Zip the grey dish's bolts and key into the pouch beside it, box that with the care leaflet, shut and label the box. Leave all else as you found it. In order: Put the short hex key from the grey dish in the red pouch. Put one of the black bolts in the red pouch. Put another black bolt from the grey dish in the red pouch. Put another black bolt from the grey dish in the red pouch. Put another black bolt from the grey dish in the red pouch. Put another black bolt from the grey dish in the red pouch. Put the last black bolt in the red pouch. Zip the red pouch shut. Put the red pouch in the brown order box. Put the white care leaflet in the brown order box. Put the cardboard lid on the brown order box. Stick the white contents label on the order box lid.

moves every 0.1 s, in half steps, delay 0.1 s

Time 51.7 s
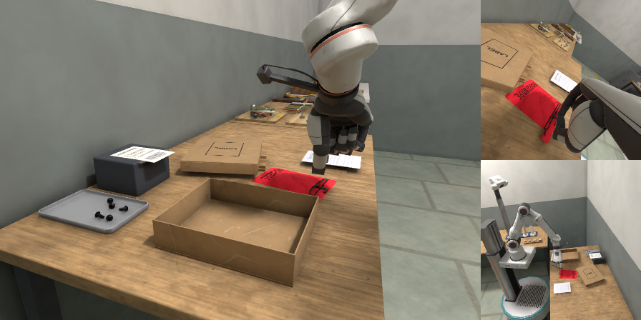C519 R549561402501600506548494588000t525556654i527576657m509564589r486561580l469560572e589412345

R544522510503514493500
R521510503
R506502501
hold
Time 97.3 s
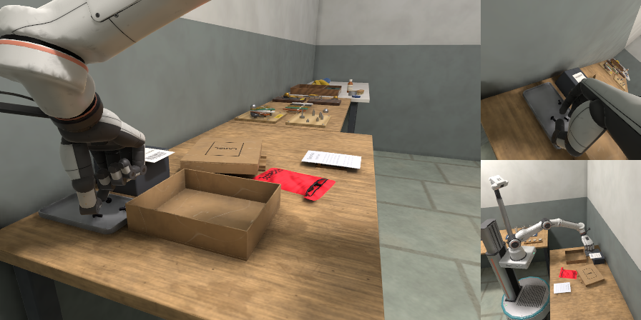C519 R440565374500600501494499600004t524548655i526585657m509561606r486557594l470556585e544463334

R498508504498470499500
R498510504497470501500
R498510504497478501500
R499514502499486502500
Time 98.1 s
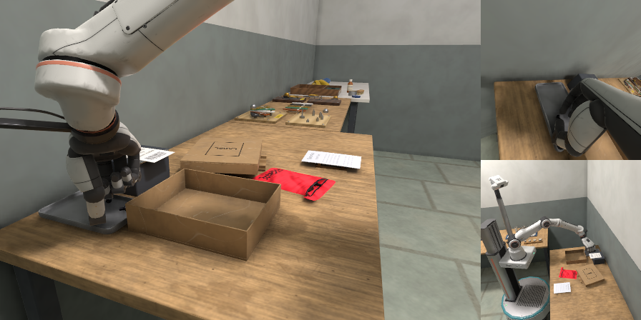C519 R439571375500600500468500595004t524548655i526585657m509561606r486557594l470556585e546458336

hold
Rt500503500i500499500
Rt500507500i500496500
hold
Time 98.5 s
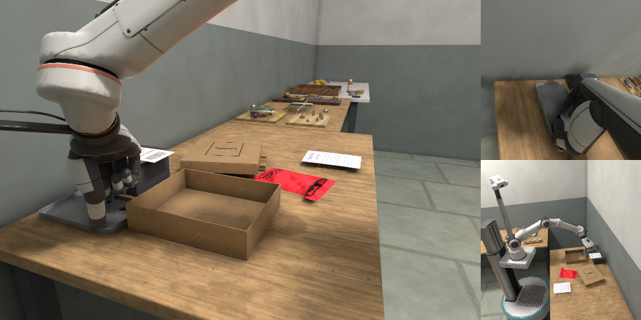C519 R439571375500600500468500595002t524550655i526585657m509561606r486557594l470556585e546458336

Ri500496500
Rt500503500i500496500
R503500499i501495500
Rt500499499i500499499
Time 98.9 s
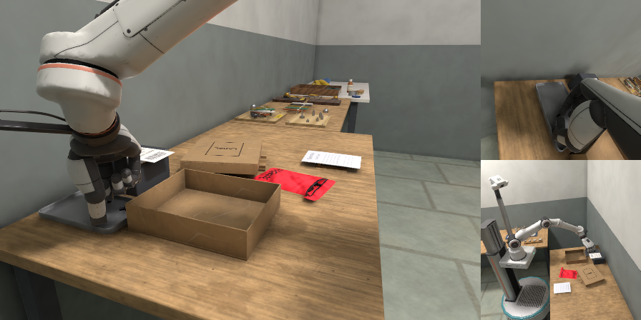C519 R439571375500600500468500595000t524555655i526581657m509561605r486557594l470556585e546458336

Rt501501498i501498498m500500497r500500498l500500498
Rt501504498i501496498m500499495r500500496l501500496
Rr500500496l501501496
Rt500503500i500497500m500500495r500500496l501501496
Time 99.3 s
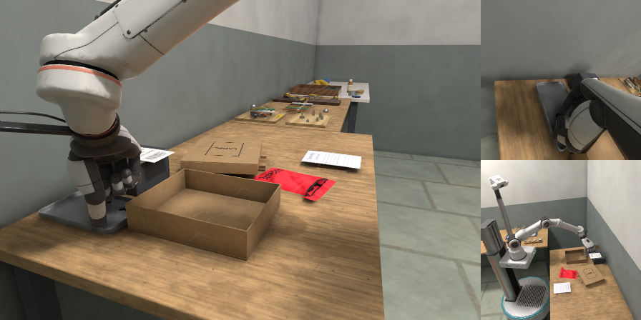C519 R439571374500600500468500595000t525557653i527578656m509561602r486557591l470556582e546459336

Rm500500495r500500496l501501496
Rr500500496
Rm500500496r500501496l500501497
R502490501m500501496r499501496l500501497
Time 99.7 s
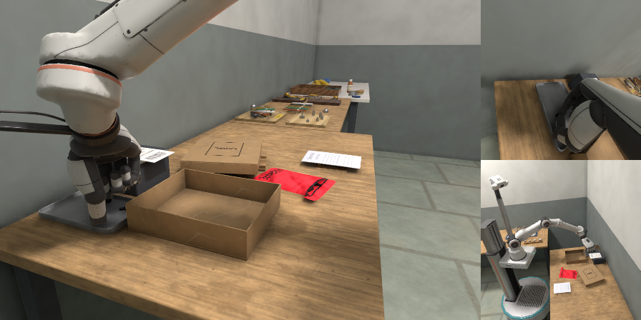C519 R439571374500600500468500595000t525557654i526577656m509561596r486557586l470557578e546458336

R502478501
R502460501t500503498i500497498m500502498r499502498l500501498
R504442500t500502499i500498499
R520432505500504500500m500501501r500501501l500500501
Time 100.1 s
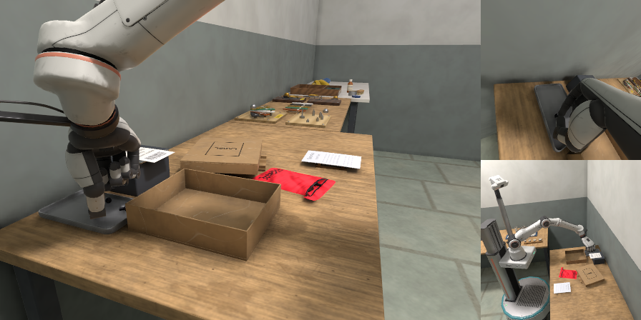C519 R439565374500600500468500595000t524557654i526577656m509563592r486559583l469558575e548454336

R540426513501508498500m500500503r500500502l501499502
R567440521499512497500m500499503
R588462525499518497500r500500501
R597480529499520497500t501503499i501497499
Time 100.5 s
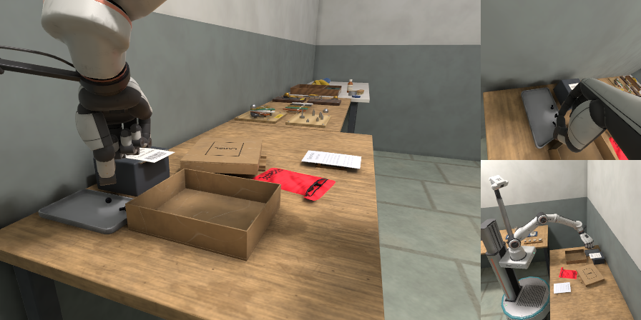C519 R449552377500600500475500597000t524557654i526577656m509562595r486559584l470558576e556439336

R599486530501520498500m500501499r500501499
R602490529501520498500t501504498i501496498m500501498r500501498l500500499
R602494529502522496500m500501497r500501497l500501498
R601496531502522496500m500501496r499501497l500501497
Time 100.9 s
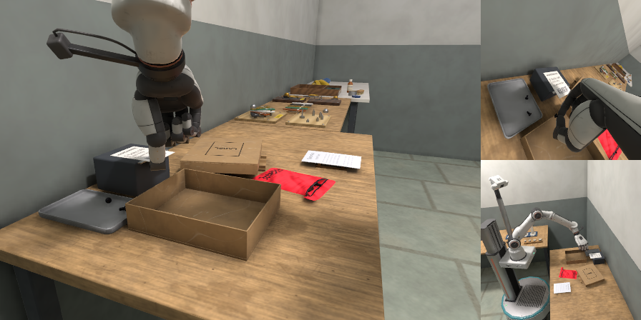C519 R471549383500600500490500599000t525557655i527577657m509563594r486560583l469558576e567427338

R602500529501522498500r499501497
R603502530501522498500l500501498
R601504531503522499500m500500499r500501498
R599506530504522497500
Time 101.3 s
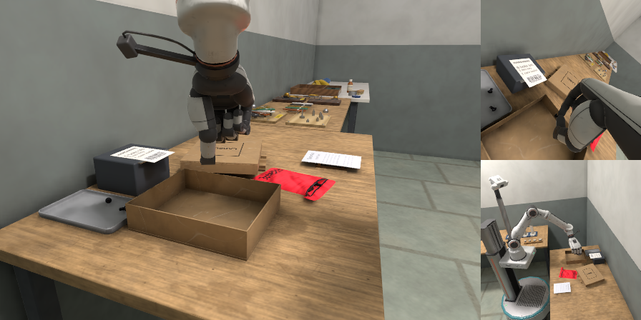C519 R493549389499600501506499600000t525557654i527577657m509564590r485560580l469559573e576419339

R600510528504522497500
R600512528503522499500
R602514529503524499500
R598516527504524497500
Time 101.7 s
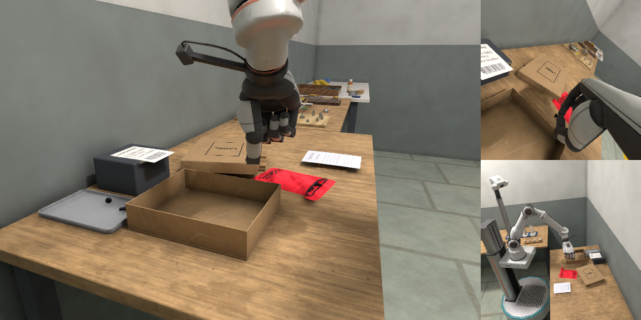C519 R514552395499600503523497597000t525557654i527577657m509564590r486561579l469560572e583414341

R597520529504524497500
R597522529504524497500
R598524527504524497500
R592528526504524495500
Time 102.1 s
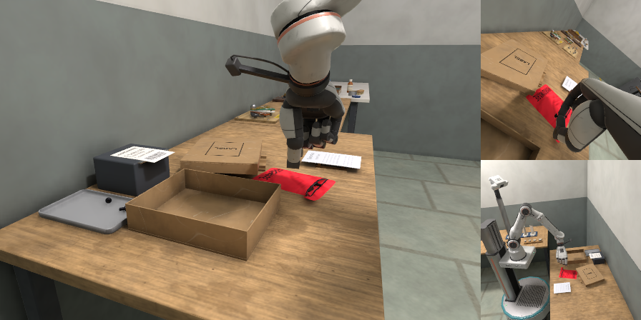C519 R536556401501600505540495592000t525557654i527577657m509564590r486561579l469560572e588412344

R588532525504526495500
R576530521504522495500
R560526518502516496500
R535516510502510496500
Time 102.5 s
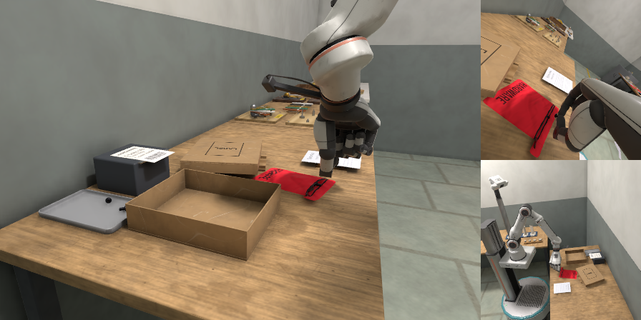C519 R554563406504600507555492583000t525557654i527577657m509564590r486561579l469560572e587414348

Rt500504498m500500499
Rm499500500
R500498500t500502499i500498499m500500502r500500502l501499502
Rm500499504r500499504l501498503
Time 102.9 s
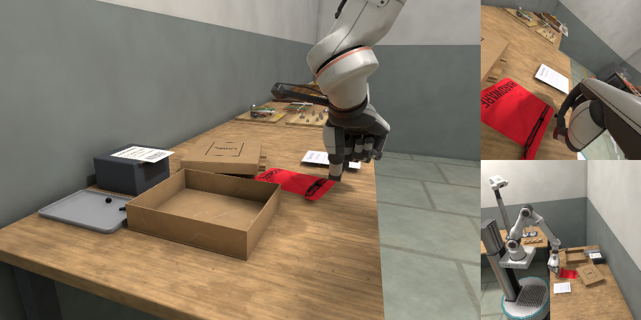C519 R557564407505600507557491582000t524557654i527577657m509564589r486561579l469560572e586414349

R497512501500502500500m500499505r500498504l501498504
R493530501m500499504r500499503
R493532501500502500500m500500503r500499502
R494524504
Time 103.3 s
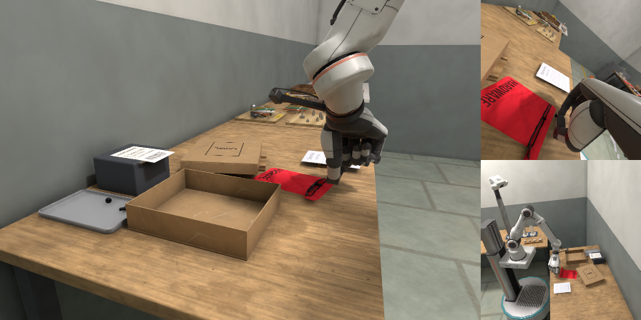C519 R555569407506600507558491581000t524557654i526577657m509562595r486559584l469557577e582418351

R490512506
R489504510
R486498511
R486498511
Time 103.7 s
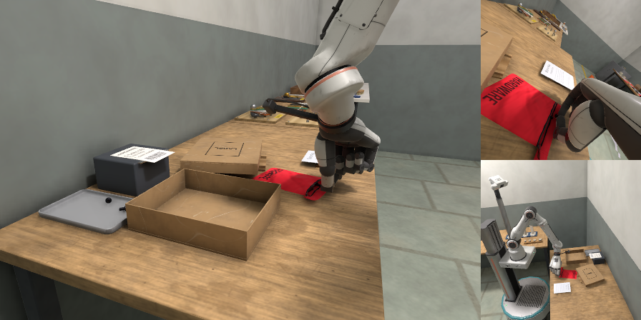C519 R553571409505600507558491581000t524557654i526577657m509563596r486559585l469557577e579420352

R486498511
R486498511
R489498508
hold
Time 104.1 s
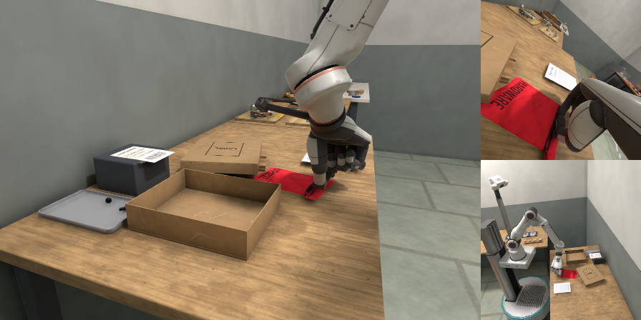C519 R549571411506600507558491581000t524557654i526577657m509563596r486559585l469557577e578421353

hold
hold
hold
Rm500500501r500500501l501500501
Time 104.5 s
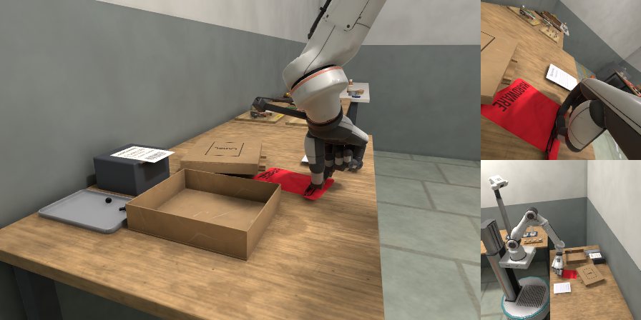C519 R549571412505600507558491581000t524557654i526577657m509563596r486559585l469557577e578421353

Rt500499499i500501499m500500503r500500503l501500502
Rt500495500i499505500m500501505r500501505l501498504
Rt500493500i499507500m499502505r500500505l501498505
Rm500500503l501498504
Rm500500503r500500503l500500503
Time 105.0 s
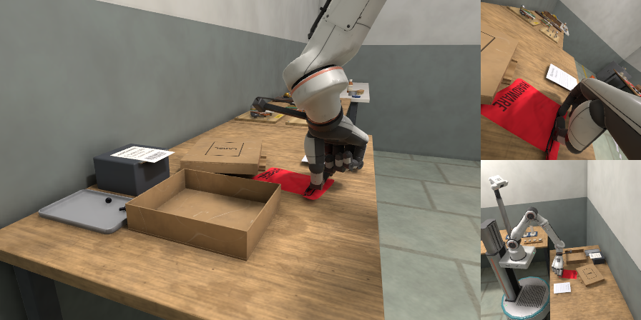C519 R549571412505600507558491581000t524552654i526583656m509564601r486559590l470555582e578421353

Rr500499502l500500502
Rm500500502
Rm500499502r500499501
Rr500499501
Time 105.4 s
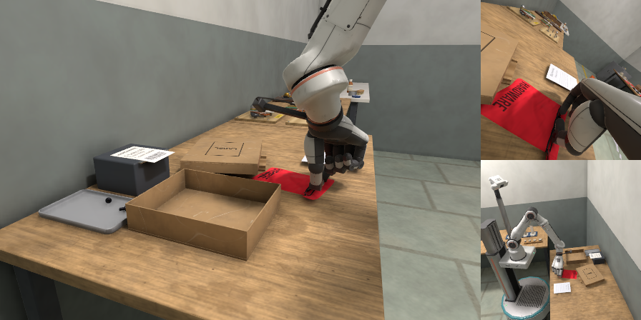C519 R549571412505600507558491581003t524550654i525584656m509562604r486558593l470555584e578421353

Rm500499502
R503496499
R503494499
hold
hold
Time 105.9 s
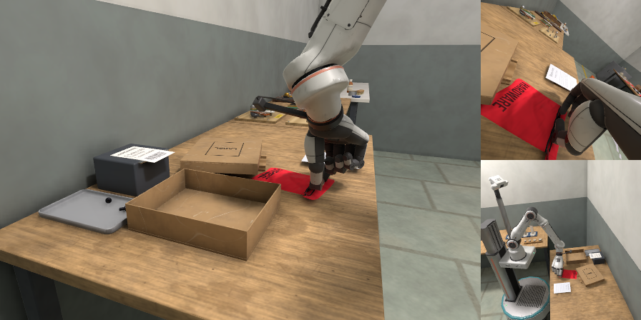C519 R549570412505600507558491581002t524550654i525584656m509562605r486557594l470555584e578421353

R500498500
Rt500498500i500501500
R503486499
R506470496
